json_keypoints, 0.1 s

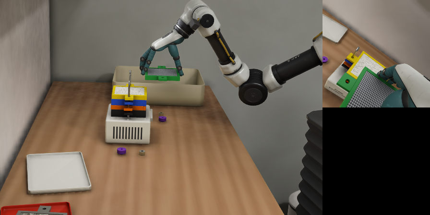R 550 -383 212, 1 3 -100, 98 -18 0, 96, tips 15 -15 122, 21 107 124, 4 106 125, -12 105 122, -28 102 104. Base. Camera 948 1263 623, -23 -93 -30, -97 22 5
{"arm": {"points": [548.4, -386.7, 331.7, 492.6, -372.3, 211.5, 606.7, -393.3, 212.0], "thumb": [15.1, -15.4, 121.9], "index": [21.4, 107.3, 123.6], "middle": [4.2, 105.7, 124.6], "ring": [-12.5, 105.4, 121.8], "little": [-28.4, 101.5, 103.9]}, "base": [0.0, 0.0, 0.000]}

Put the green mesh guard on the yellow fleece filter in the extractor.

{"arm": {"points": [597.8, -381.9, 351.6, 543.9, -368.4, 231.2, 654.5, -388.8, 232.0], "thumb": [15.0, 22.1, 127.0], "index": [20.2, 88.2, 128.2], "middle": [4.1, 98.9, 125.3], "ring": [-12.0, 100.9, 122.8], "little": [-28.0, 101.8, 104.0]}, "base": [-0.2, 0.0, 0.000]}
